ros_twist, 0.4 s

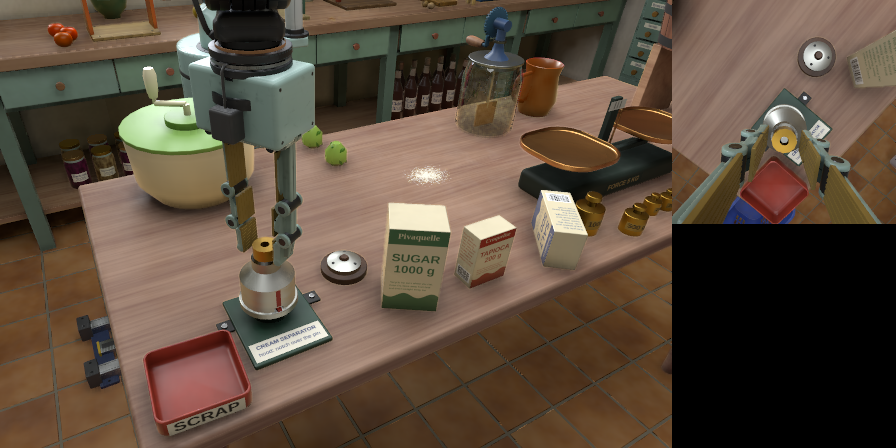R 890 -250 142, 0 0 -100, 85 53 0, 48. Camera 1420 -435 555, -72 40 -57, 48 88 2

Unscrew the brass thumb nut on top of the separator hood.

twist: {linear: {x: 0.000, y: 0.000, z: 0.001}, angular: {x: 0.00, y: 0.00, z: -1.53}}
gripper: {position: 0.048}
